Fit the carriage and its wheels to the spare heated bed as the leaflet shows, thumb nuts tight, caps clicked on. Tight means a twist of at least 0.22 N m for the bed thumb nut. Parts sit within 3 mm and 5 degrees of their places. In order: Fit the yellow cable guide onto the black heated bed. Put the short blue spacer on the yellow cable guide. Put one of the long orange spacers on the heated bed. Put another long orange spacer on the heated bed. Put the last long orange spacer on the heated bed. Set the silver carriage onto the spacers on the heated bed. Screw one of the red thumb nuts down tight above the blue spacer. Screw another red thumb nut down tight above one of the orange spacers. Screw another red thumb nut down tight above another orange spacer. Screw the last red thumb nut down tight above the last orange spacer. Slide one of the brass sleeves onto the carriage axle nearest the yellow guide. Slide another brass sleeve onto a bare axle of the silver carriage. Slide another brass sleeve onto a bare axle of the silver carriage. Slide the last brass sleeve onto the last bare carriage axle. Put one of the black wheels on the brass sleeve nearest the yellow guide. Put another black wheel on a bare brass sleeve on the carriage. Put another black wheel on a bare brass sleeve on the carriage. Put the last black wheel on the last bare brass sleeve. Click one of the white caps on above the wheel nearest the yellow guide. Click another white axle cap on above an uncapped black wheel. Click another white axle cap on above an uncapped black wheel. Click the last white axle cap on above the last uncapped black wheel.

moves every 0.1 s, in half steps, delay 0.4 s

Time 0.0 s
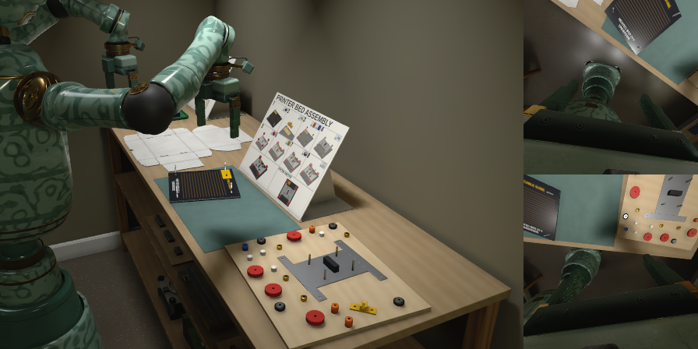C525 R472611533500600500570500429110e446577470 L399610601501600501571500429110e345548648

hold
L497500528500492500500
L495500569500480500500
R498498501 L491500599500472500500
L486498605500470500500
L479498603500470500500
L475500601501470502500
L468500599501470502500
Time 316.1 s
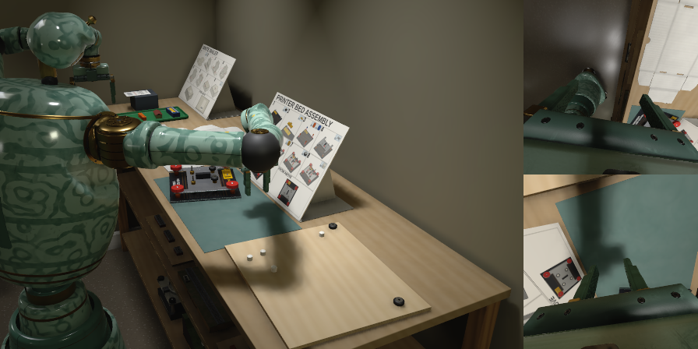C525 R499672568500600501409500459046e495610496 L357631664500600501594499533110e288580644

R571500413
R571500413
R572500415
R572498415
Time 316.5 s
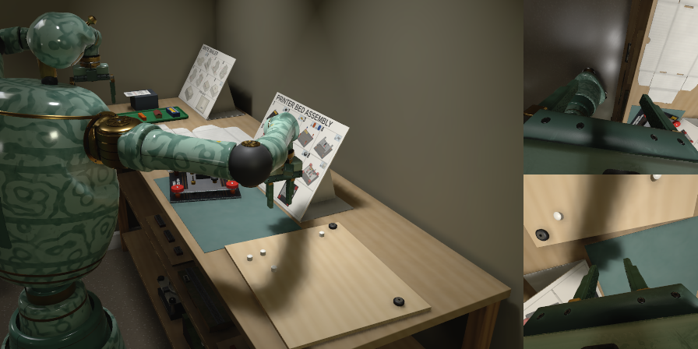C525 R515672549500600501408500460046e490611481 L357631664500600501594499533110e288580644

R572498415
R572500415
R572500415
R571500413
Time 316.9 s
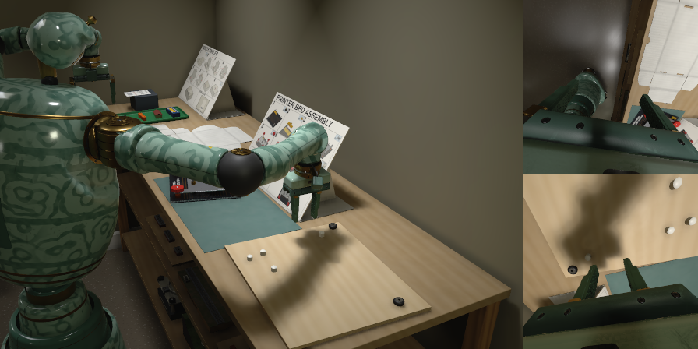C525 R531672531499600501408500460046e486611473 L357631664500600501594499533110e288580644

R572498415
R573502416
R569510420
R559522430
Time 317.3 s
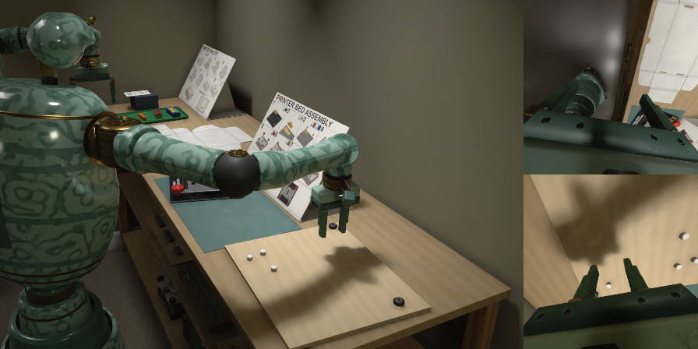C525 R546672512499600501408499460046e486611472 L357631664500600501594499533110e288580644

R541534456
R522538479
R508526494
hold
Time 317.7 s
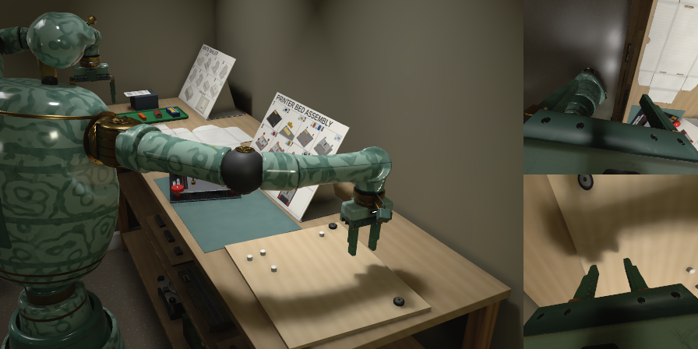C525 R560674494499600501408499460046e490612480 L357631664500600501594499533110e288580644

hold
hold
hold
hold
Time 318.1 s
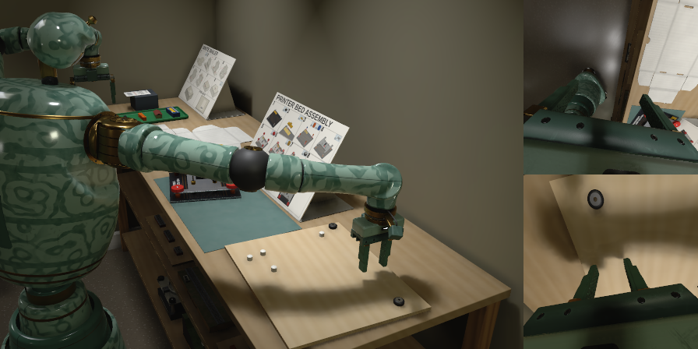C525 R563679491500600500408500460046e492613485 L357631664500600501594499533110e288580644

R498500501
hold
R498500501
hold
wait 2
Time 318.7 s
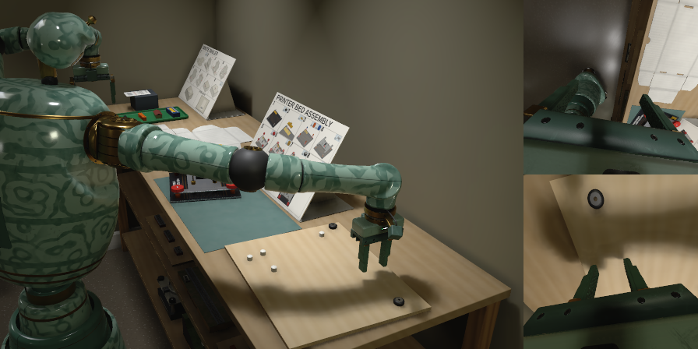C525 R563680492500600500408500460046e492613484 L357631664500600501594499533110e288580644

B499498500
B495491500
B489482501
B484475501
B482471501
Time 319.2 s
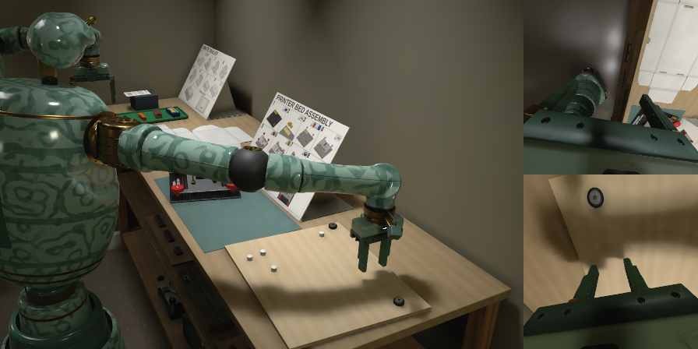C525 R563679492500600500408500460046e492613484 L357631664500600501594499533110e288580644

B481468501
B482469502
B484474501
B488481500
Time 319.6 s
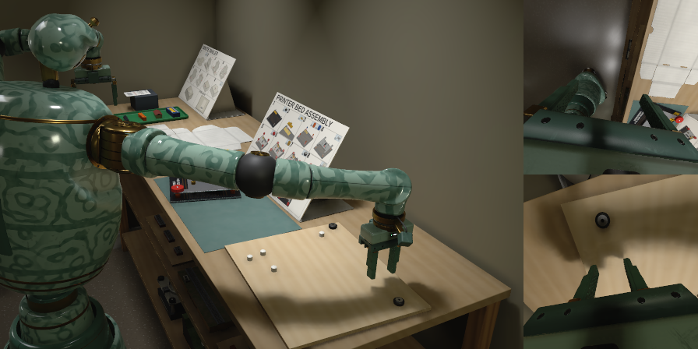C525 R568680481500600500408500460046e497613474 L362631653500600501594499534110e293580633

B494490500
hold
hold
hold
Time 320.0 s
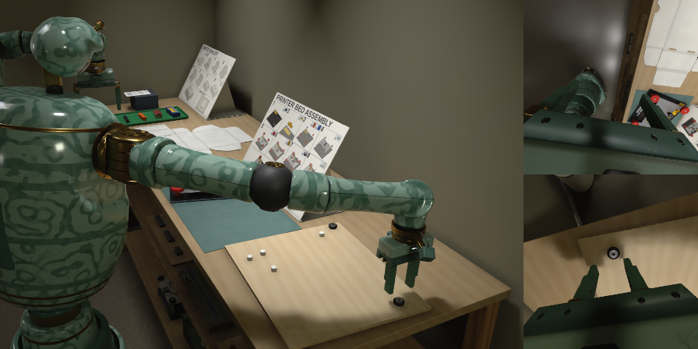C525 R574680470500600500409500459046e503613463 L368631641500600501594499534110e298580622

hold
hold
hold
hold
